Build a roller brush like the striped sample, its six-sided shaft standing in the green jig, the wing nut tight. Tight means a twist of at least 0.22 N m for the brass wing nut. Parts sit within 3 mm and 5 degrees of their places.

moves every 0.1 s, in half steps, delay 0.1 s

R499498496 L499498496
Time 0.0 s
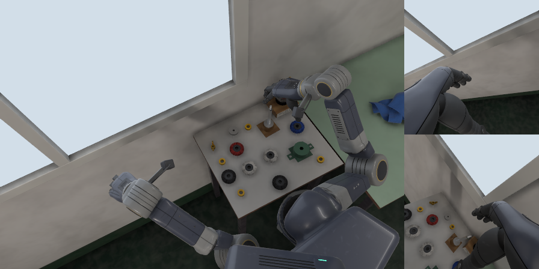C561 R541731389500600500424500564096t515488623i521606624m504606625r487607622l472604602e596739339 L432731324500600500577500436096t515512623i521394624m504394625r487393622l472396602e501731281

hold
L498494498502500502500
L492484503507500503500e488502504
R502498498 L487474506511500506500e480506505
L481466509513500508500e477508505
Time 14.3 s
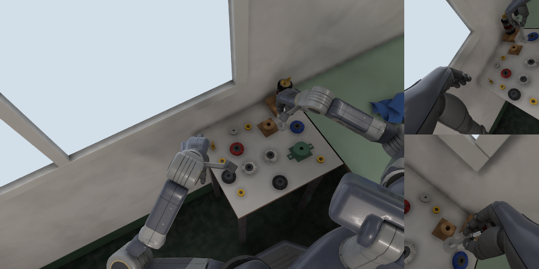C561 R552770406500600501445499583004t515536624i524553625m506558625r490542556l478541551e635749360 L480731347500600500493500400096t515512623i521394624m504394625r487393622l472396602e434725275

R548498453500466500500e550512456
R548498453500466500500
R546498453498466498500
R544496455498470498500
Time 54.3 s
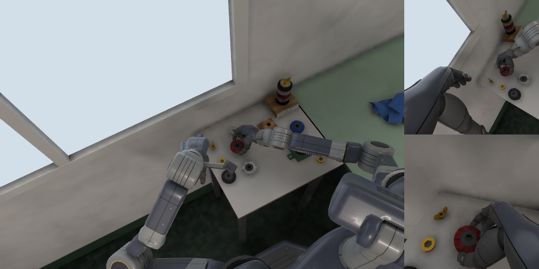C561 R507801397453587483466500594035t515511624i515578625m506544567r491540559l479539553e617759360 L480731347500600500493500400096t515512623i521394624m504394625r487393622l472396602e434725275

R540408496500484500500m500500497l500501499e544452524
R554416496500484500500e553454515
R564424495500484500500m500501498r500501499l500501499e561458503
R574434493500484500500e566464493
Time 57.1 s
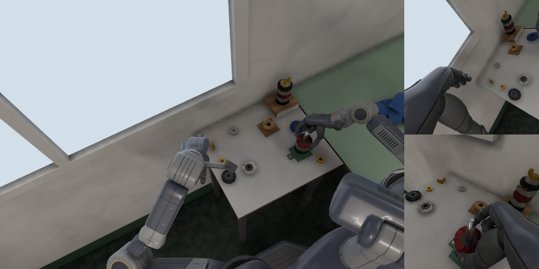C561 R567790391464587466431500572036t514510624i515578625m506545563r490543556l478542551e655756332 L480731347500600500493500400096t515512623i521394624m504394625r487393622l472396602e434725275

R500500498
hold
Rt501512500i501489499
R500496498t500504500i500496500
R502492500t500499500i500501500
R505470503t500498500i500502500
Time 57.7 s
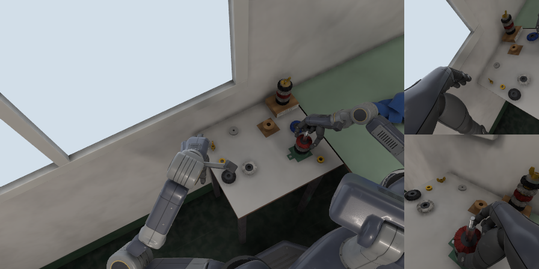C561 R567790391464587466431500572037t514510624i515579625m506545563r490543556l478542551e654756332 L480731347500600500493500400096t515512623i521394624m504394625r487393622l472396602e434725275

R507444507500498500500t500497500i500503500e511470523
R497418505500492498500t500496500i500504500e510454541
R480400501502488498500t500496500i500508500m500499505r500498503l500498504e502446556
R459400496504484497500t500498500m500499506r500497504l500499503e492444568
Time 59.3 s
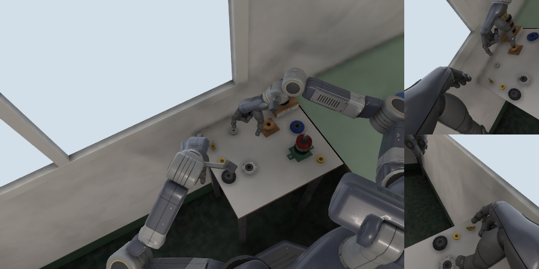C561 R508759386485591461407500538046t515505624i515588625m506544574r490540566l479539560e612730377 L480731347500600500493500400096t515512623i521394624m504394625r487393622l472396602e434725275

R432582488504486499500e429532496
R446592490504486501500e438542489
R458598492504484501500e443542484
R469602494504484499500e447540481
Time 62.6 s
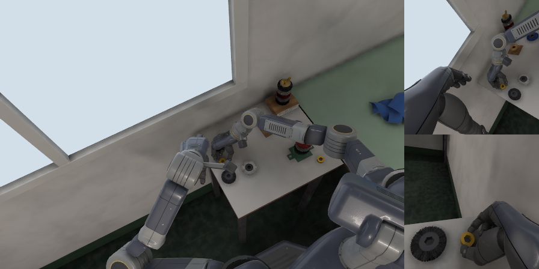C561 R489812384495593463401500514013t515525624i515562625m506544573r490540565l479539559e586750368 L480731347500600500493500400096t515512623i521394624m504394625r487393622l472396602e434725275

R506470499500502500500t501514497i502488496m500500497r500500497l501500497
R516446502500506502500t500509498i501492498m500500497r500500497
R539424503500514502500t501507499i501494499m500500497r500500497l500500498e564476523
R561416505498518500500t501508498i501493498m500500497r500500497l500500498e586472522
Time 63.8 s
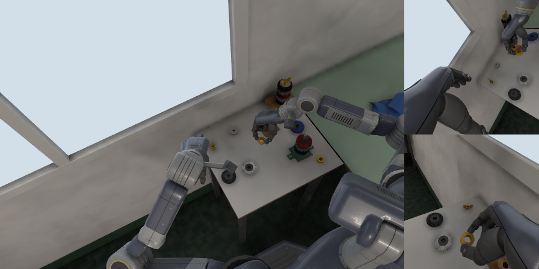C561 R533775388481593468412499548013t515525624i515562625m507545563r490542556l478541551e637740364 L480731347500600500493500400096t515512623i521394624m504394625r487393622l472396602e434725275

R604468509500520498500e577494448
R605474511498520498500e572498441
R605478511498518500500e566498436
R596486510500516500500e556500437
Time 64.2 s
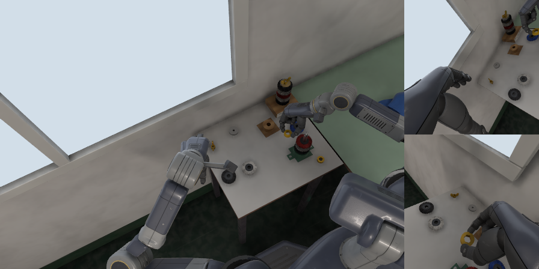C561 R556769391477593470421500561013t515525624i515562625m507545563r490543556l478542551e653739350 L480731347500600500493500400096t515512623i521394624m504394625r487393622l472396602e434725275

R578492507500514500500e541500448
R551496503500510498500t501513497i502488496e523502466
R520498501t500508498i501492498e508500489
Rt500507499i501493499m500500501r500500501l501499501
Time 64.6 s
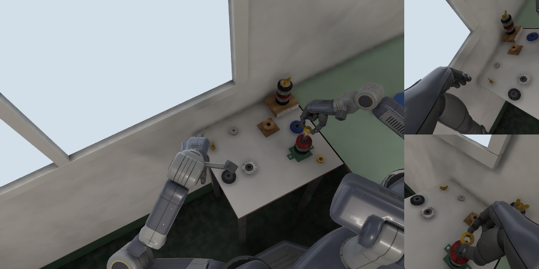C561 R568768392475593473426500567013t515525624i515562625m507545563r490543556l478542551e659740342 L480731347500600500493500400096t515512623i521394624m504394625r487393622l472396602e434725275

Ri501493498r500499501
Rm500499502r500499501
Rr500500501l500500501
R502502498
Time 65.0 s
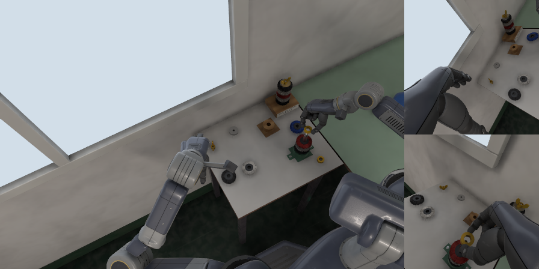C561 R567768392475593472426500567013t515525625i515562626m507544564r490542557l478541552e659740342 L480731347500600500493500400096t515512623i521394624m504394625r487393622l472396602e434725275

R500516498
R500532498
R500540498
R500542498
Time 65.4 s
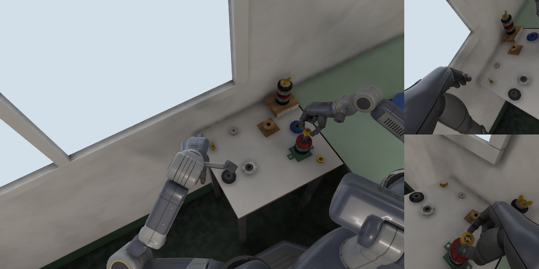C561 R567774392475593472426500567013t515525625i515562626m507544565r490543558l478541552e658743340 L480731347500600500493500400096t515512623i521394624m504394625r487393622l472396602e434725275

R499544496
R499546496e496518488
R500542498
R502534498
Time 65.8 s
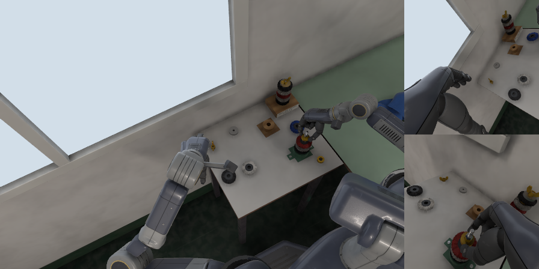C561 R567783392475593472426500567013t515525625i515562626m507544565r490543558l478541552e658747338 L480731347500600500493500400096t515512623i521394624m504394625r487393622l472396602e434725275

R502520498
hold
hold
R500496498t501506499i501495499
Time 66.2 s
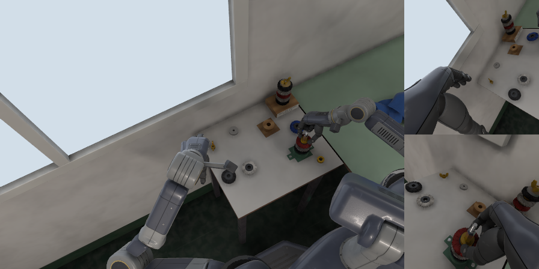C561 R567787392475593472426500567013t515525625i515562626m507544565r490543558l478541552e657749337 L480731347500600500493500400096t515512623i521394624m504394625r487393622l472396602e434725275

R500492500t500502500i500498500
R505474505t500499500i500501500
R505452509t500498500i500502500
R490432503500506500500t500497500i500503500e504464528
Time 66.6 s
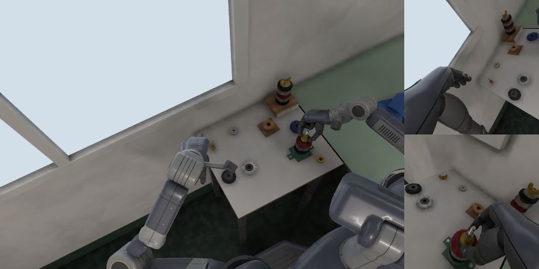C561 R568781393475593472426500567016t515523625i515564626m507544565r490543558l478541552e657747338 L480731347500600500493500400096t515512623i521394624m504394625r487393622l472396602e434725275

R469420496500512500500t500495500i500506500m500500501r500500501l500500501e503456536
R445426484500516500500t500488500i500514500m500498503r500498504l500500502e490460546
R426444474500518502500t500482499i500521499m500498504r500499504l501498505e475468552
R413468468500518502500t500483499i500520499m500500506r500501504e466476555
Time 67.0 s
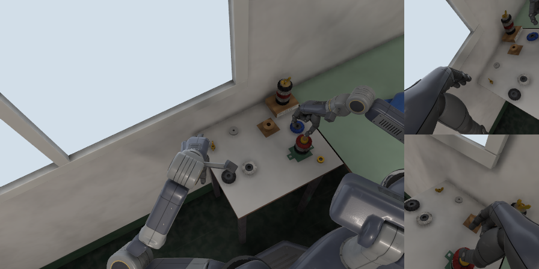C561 R557766391472593475434500575034t515511625i515579626m507542568r490541561l478541555e656738348 L480731347500600500493500400096t515512623i521394624m504394625r487393622l472396602e434725275

R408488463500518500500t500491500m500501506r500500503l500500502
R409510460500518500500t500497500i500505500l500500502
R414528462500520502500
R420542465500520502500r500500502l501499502
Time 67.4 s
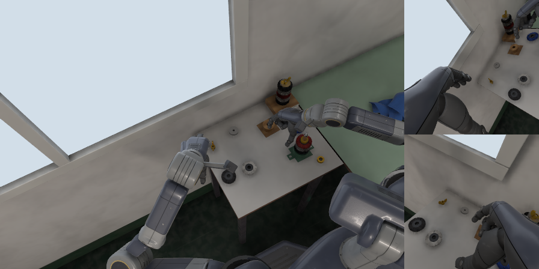C561 R537768383469593479445500583050t515502624i515592625m507543573r490541564l478540558e644738360 L480731347500600500493500400096t515512623i521394624m504394625r487393622l472396602e434725275

R428556466500520500500m500500501r500500502e427540529
R437570471500520500500r500499501l500500501e433548514
R446578475500518502500r500499501e441556498
R459586480500518500500e451560485
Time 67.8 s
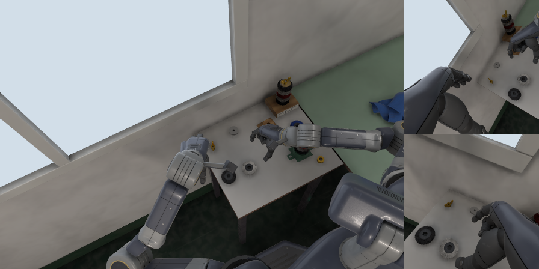C561 R523780378466593483455500590050t515502624i515591625m507543574r490541566l479539560e632745364 L480731347500600500493500400096t515512623i521394624m504394625r487393622l472396602e434725275

R469590484500518500500e460560475
R480580489502516500500e472550474
R489562494502512500500e483536478
R497534496500508500500
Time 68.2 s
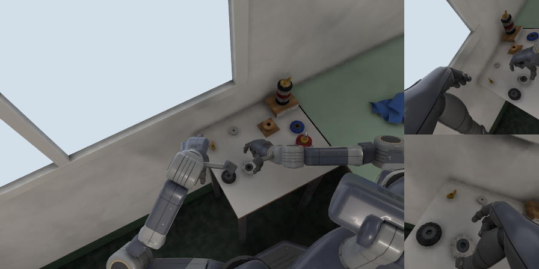C561 R516800375465593488468500595050t515502624i515591625m507543574r490540566l479539560e622759358 L480731347500600500493500400096t515512623i521394624m504394625r487393622l472396602e434725275

hold
hold
hold
R500498500
hold
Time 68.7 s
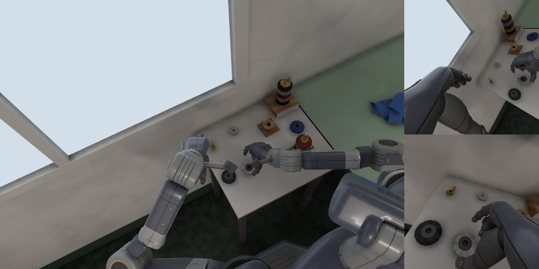C561 R516802375465593488469500595050t515502624i515591625m507543574r490540566l479539560e622760358 L480731347500600500493500400096t515512623i521394624m504394625r487393622l472396602e434725275

R502514500t500506500i500495500
R502540500
R502548498502500502500t500505500i500495500
R502538498t500505500i500495500e501510490
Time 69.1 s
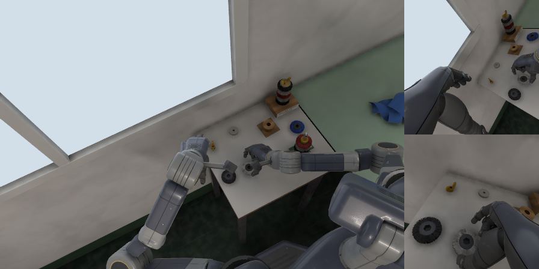C561 R516808375464593489469500595042t515508624i515586625m507543574r490540566l479539560e622763355 L480731347500600500493500400096t515512623i521394624m504394625r487393622l472396602e434725275

R502522500500500500500i500495500e500502498
Rt500504500i500495500
Rt500504500i500495500
Rt500499500i500499500
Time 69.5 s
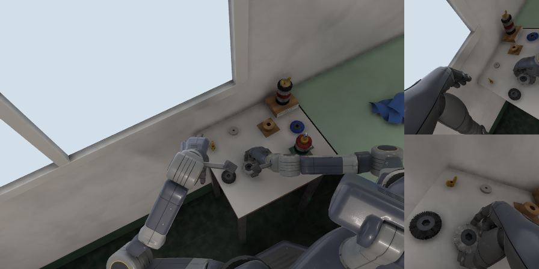C561 R516811375464593488469500595036t515511624i515582625m507543574r490540566l479539560e622764354 L480731347500600500493500400096t515512623i521394624m504394625r487393622l472396602e434725275

Rt500505500i500494500m500500499r500500499l500500499
R500500498t501511499i501489499m500500497r500500497l501500497
Rt501515499i501486499
Rm500500497r500500497l501500497
Rt501516498i501485498m500500497r500500497
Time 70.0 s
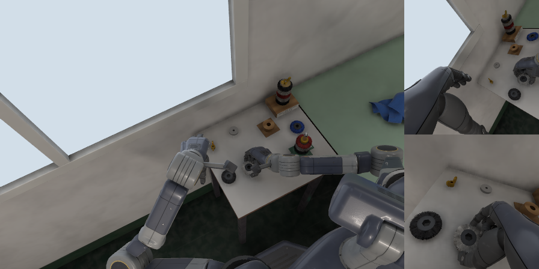C561 R516811375464593489469500595034t515512624i515580626m507543572r490540563l479539557e622764354 L480731347500600500493500400096t515512623i521394624m504394625r487393622l472396602e434725275

R502488500m500500497r500500497l500500498
R502470500m500500497r500500497l500500498
R506444499500502500500
R512416500500506500500m500500497r500501497l500501498e501476522
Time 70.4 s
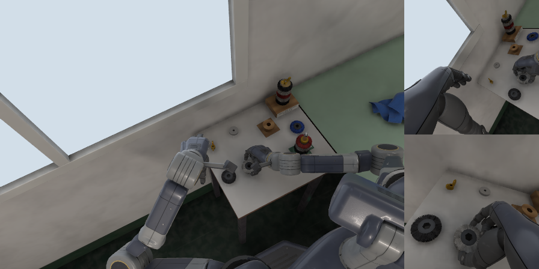C561 R517805376464593489470500595034t515513624i515580626m507543567r491540559l479539554e622762356 L480731347500600500493500400096t515512623i521394624m504394625r487393622l472396602e434725275

R523402505500510500500e504470526
R534402509500510500500m500500497l500501498e512468525
R546408512500510500500m500501498r499501499e523468517
R559416516500510500500e534468509
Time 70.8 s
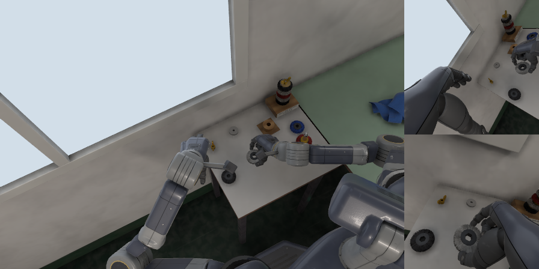C561 R522786377463593491476500597034t515513624i515580626m507544564r491541557l479541552e624757360 L480731347500600500493500400096t515512623i521394624m504394625r487393622l472396602e434725275

R570426520500510500500e548470499
R580438523500510500500m500501499r500501499l500501499e559474486
R587450526500510500500e569478472
R593464529500510500500e575484457
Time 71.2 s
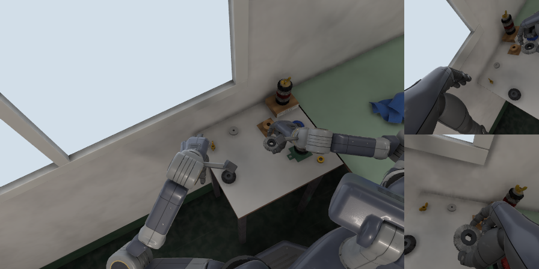C561 R541770383463593495485500599035t515513624i515580626m507545563r490542556l478542551e638750357 L480731347500600500493500400096t515512623i521394624m504394625r487393622l472396602e434725275

R597478528500510500500e575490443
R599488530500510500500e573494431
R591496527500510500500e561496431
R574502522500508500500
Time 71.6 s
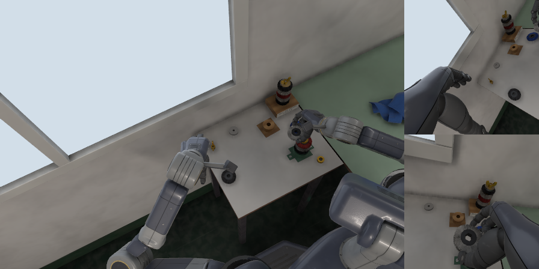C561 R560767389462593497492500600035t515513624i515580626m507545563r490542556l478542551e651748346 L480731347500600500493500400096t515512623i521394624m504394625r487393622l472396602e434725275

R546504514500506498500
R519502503
hold
R500500498
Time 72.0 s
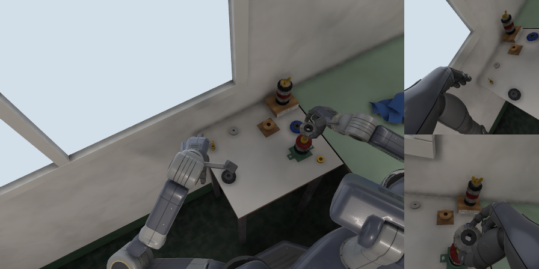C561 R568767391463593498495500600035t515513624i515580626m507545563r490542556l478542551e657748337 L480731347500600500493500400096t515512623i521394624m504394625r487393622l472396602e434725275

hold
R500508498
R500524498
R500538498
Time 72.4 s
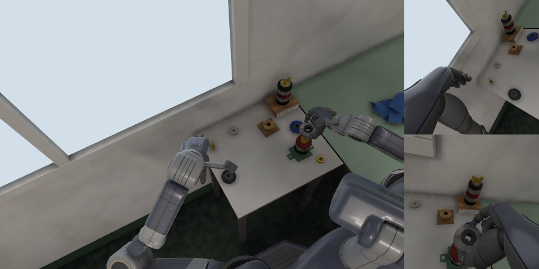C561 R568770391463593498495500600035t515513624i515580626m507545563r490542556l478542551e657750336 L480731347500600500493500400096t515512623i521394624m504394625r487393622l472396602e434725275

R500542498
R500546498e503518475
R500554498
R502546498
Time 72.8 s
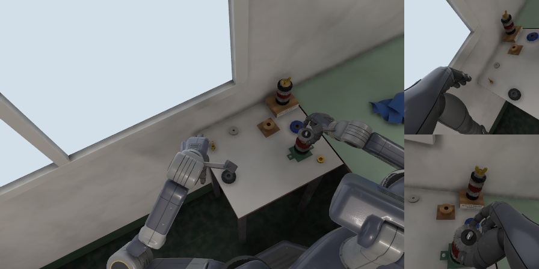C561 R568781391463593498495500600035t515513624i515580626m507545563r490542556l478542551e656755330 L480731347500600500493500400096t515512623i521394624m504394625r487393622l472396602e434725275

hold
hold
R500498498
hold
Rt500508499i501492499
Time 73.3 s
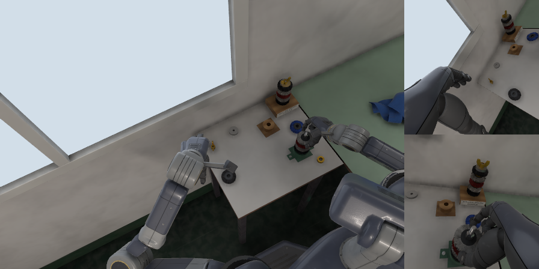C561 R568784391463593498495500600035t515512624i515580625m507545563r490542556l478542551e656756328 L480731347500600500493500400096t515512623i521394624m504394625r487393622l472396602e434725275

Rt501500500i500499500
R508486499t500499500i500501500
R520470499t500498500i500503500
R536470495501502496500t500497500i500504500
R553488486500510488500t500494500i500507500m500499503r500499502l500499501
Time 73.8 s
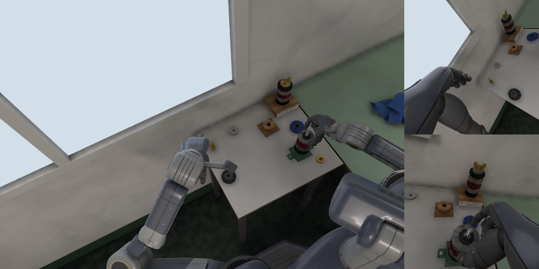C561 R571780391463593499496500600039t515510624i515582626m507545563r490542556l478542551e657754328 L480731347500600500493500400096t515512623i521394624m504394625r487393622l472396602e434725275

R551518478499516480500t500495500i500505500m500499506r500497503l501497503
R536546473501518476500m500500506r500499506l501498505e499504492
R522560473498520472500m500500506r500500504l500499503
R516566473496522472500m500499505r500500503l500500502
